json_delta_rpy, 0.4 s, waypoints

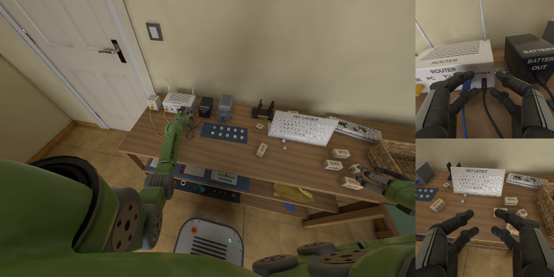R 428 -499 234, 79 11 -60, 13 -99 0, 36, tips 18 -26 147, 18 26 147, -18 20 147, -18 -19 147. L 755 317 55, 93 6 -37, 0 -99 -15, 36, tips 18 26 147, 18 -26 147, -18 -19 146, -18 19 147. Base. Camera 104 16 707, 58 14 -80, 23 -97 0

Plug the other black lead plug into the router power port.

{"right": {"position": {"x": 0.3, "y": 0.1, "z": 0.3}, "thumb": {"thumb_x": 0.0, "thumb_y": -0.1, "thumb_z": 0.0}, "index": {"index_x": 0.0, "index_y": 0.1, "index_z": 0.0}, "middle": {"middle_x": 0.0, "middle_y": 0.2, "middle_z": -0.4}, "ring": {"ring_x": 0.0, "ring_y": 0.1, "ring_z": 0.1}}, "left": {"position": {"x": -31.5, "y": 2.8, "z": 70.0}, "grip": 0.51, "thumb": {"thumb_x": 0.0, "thumb_y": 14.5, "thumb_z": 0.0}, "index": {"index_x": 0.0, "index_y": -14.4, "index_z": 0.0}, "middle": {"middle_x": 0.0, "middle_y": -22.0, "middle_z": 0.2}, "ring": {"ring_x": 0.0, "ring_y": 21.6, "ring_z": 0.1}}, "base": {"forward": 0.3, "left": 0.0, "turn_left": 0.0}}
